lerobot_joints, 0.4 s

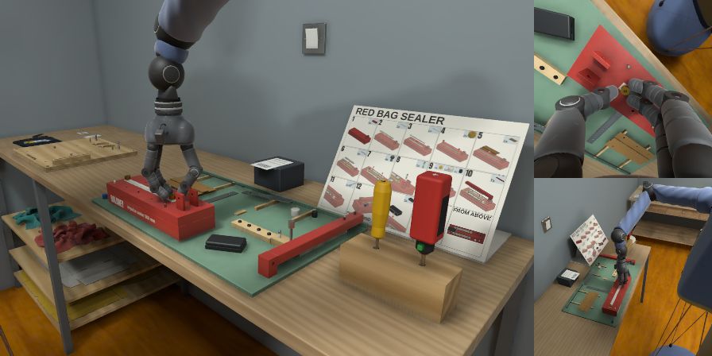R joints 81 27 -112 113 -69 -17 35, 581 -63 98, -1 0 -100, -76 65 1, 15, tips 0 -19 176, 15 18 178, -15 18 178. Torso joints 899. Camera 260 -917 406, 54 79 -30, 82 -57 0
{"j1.pos": 81.2, "j2.pos": 26.8, "j3.pos": -111.9, "j4.pos": 113.1, "j5.pos": -69.3, "j6.pos": -16.6, "j7.pos": 35.3, "grip.pos": 10, "thumb_x.pos": 0.0, "thumb_y.pos": -19.5, "thumb_z.pos": 176.5, "index_x.pos": 15.2, "index_y.pos": 17.8, "index_z.pos": 178.0, "middle_x.pos": -15.2, "middle_y.pos": 17.7, "middle_z.pos": 178.4, "t1.pos": 899.1}

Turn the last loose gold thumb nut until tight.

{"j1.pos": 84.5, "j2.pos": 25.3, "j3.pos": -116.3, "j4.pos": 113.2, "j5.pos": -65.4, "j6.pos": -15.0, "j7.pos": -9.0, "grip.pos": 10, "thumb_x.pos": 0.0, "thumb_y.pos": -19.0, "thumb_z.pos": 176.7, "index_x.pos": 15.2, "index_y.pos": 18.0, "index_z.pos": 178.4, "middle_x.pos": -15.2, "middle_y.pos": 17.6, "middle_z.pos": 178.4, "t1.pos": 899.2}
